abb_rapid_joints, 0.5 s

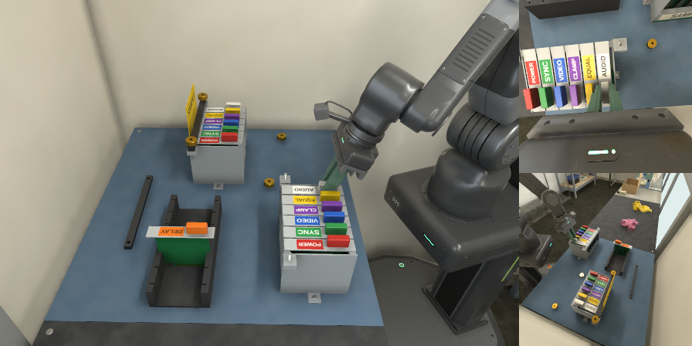R joints -12 13 128 -27 23 55, 397 -31 135, 33 -12 -94, -33 -94 0, 12. Torso joints 427. Camera 712 471 650, -25 -72 -64, -95 32 1
MoveAbsJ [-11.5,13.0,128.3,-27.0,23.3,54.6], vmax, fine, tool0;
g_MoveTo 12.0;
Set_torso [427.1];

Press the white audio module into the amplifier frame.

MoveAbsJ [-11.2,14.5,129.4,-29.7,20.8,57.1], vmax, fine, tool0;
g_MoveTo 0.0;
Set_torso [425.3];
